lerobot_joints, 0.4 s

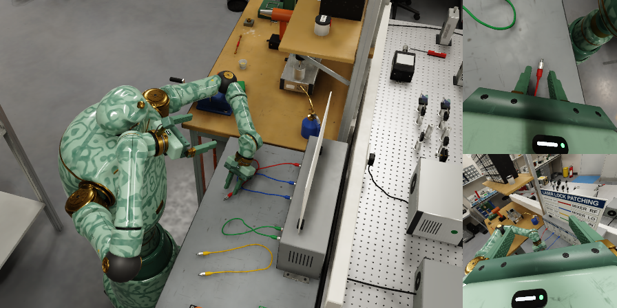R joints 116 39 -42 118 -113 86 19, 367 -46 565, 54 79 -29, 81 -58 -8, 110. L joints 87 57 -98 114 -92 73 -87, 378 167 44, -21 -48 -85, -91 41 0, 34. Torso joints 347. Base. Camera 752 -866 1475, -22 63 -75, 95 32 -1
{"right_j1.pos": 115.7, "right_j2.pos": 38.6, "right_j3.pos": -42.3, "right_j4.pos": 118.3, "right_j5.pos": -113.2, "right_j6.pos": 85.7, "right_j7.pos": 19.4, "right_grip.pos": 100, "left_j1.pos": 86.9, "left_j2.pos": 57.4, "left_j3.pos": -98.1, "left_j4.pos": 113.7, "left_j5.pos": -92.1, "left_j6.pos": 72.8, "left_j7.pos": -87.0, "left_grip.pos": 31, "t1.pos": 346.7, "forward.pos": 0.0, "left.pos": 0.0, "turn_left.pos": 0.0}

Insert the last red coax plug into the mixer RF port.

{"right_j1.pos": 115.7, "right_j2.pos": 38.6, "right_j3.pos": -42.3, "right_j4.pos": 118.3, "right_j5.pos": -113.2, "right_j6.pos": 85.7, "right_j7.pos": 19.5, "right_grip.pos": 100, "left_j1.pos": 83.6, "left_j2.pos": 55.6, "left_j3.pos": -99.1, "left_j4.pos": 113.0, "left_j5.pos": -94.3, "left_j6.pos": 69.2, "left_j7.pos": -84.9, "left_grip.pos": 25, "t1.pos": 346.7, "forward.pos": 0.1, "left.pos": 0.0, "turn_left.pos": 0.0}
